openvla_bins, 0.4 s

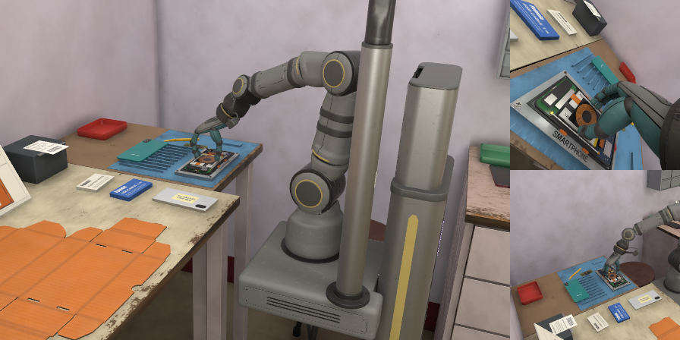R -127 -40 1494, -4 91 41, -94 -17 31, 44, tips 12 10 105, 18 67 105, 4 67 106. Base. Camera 581, 3 -92 -39

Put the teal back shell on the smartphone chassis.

128 121 126 128 128 128 136 128 128 128 128 128 128 128 128 128 128 128 128
